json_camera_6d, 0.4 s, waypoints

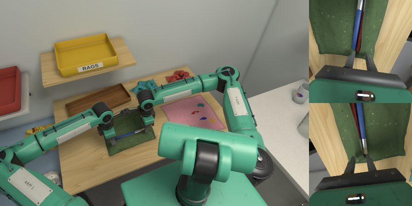R -48 125 1050, -5 68 73, -38 -69 61, 34. L -209 178 1002, 4 66 75, 38 68 -62, 34. Base. Camera 921, 1 -67 -74
{"right": {"position": [-0.048, 0.125, 1.050], "rotation": [-0.923, 0.246, -0.295, -0.380, -0.695, 0.611], "gripper": 0.034}, "left": {"position": [-0.209, 0.178, 1.002], "rotation": [0.923, -0.311, 0.228, 0.384, 0.682, -0.623], "gripper": 0.034}, "base": [0.000, 0.000, 0.000]}

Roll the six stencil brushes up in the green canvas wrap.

{"right": {"position": [-0.034, 0.118, 1.060], "rotation": [-0.924, 0.279, -0.260, -0.382, -0.690, 0.615], "gripper": 0.034}, "left": {"position": [-0.227, 0.181, 1.002], "rotation": [0.920, -0.287, 0.266, 0.391, 0.680, -0.620], "gripper": 0.034}, "base": [0.000, 0.000, 0.000]}
